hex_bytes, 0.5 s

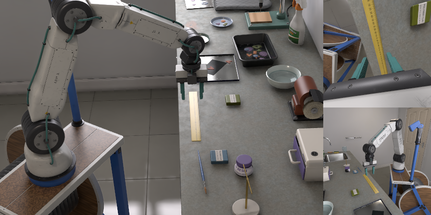R 52 1117 1630, 0 100 0, 100 0 0, 54. Camera 1209, -3 58 81, 100 5 0

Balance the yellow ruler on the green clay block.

82A85AB2A80080080081C
